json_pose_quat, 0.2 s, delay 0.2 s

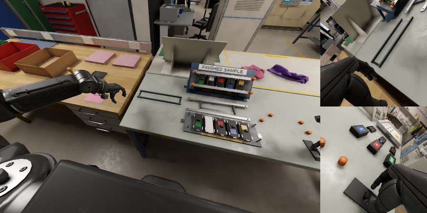R 448 -677 905, 0 0 -100, 4 -100 0, 14, tips 13 21 104, 12 58 105, 5 36 62, -9 34 55, -18 33 50. L 472 327 981, 0 0 -100, -94 35 0, 50, tips 12 -8 104, 20 -70 105, 6 -71 106, -8 -34 55, -18 -33 50. Base. Camera 126 16 1427, 60 14 -79, 22 -97 0
{"right": {"position": [0.448, -0.677, 0.905], "rotation": [0.001, -1.000, -0.018, 0.002], "gripper": 0.014, "thumb": [0.013, 0.021, 0.104], "index": [0.012, 0.058, 0.105], "middle": [0.005, 0.036, 0.062], "ring": [-0.009, 0.034, 0.055], "little": [-0.018, 0.033, 0.050]}, "left": {"position": [0.472, 0.327, 0.981], "rotation": [0.002, 0.571, -0.821, 0.001], "gripper": 0.050, "thumb": [0.012, -0.008, 0.104], "index": [0.020, -0.070, 0.105], "middle": [0.006, -0.071, 0.106], "ring": [-0.008, -0.034, 0.055], "little": [-0.018, -0.033, 0.050]}, "base": [0.000, 0.000, 0.000]}

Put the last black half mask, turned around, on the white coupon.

{"right": {"position": [0.448, -0.677, 0.896], "gripper": 0.015, "little": [-0.017, 0.033, 0.049]}, "left": {"position": [0.473, 0.327, 0.981], "middle": [0.006, -0.070, 0.106]}}
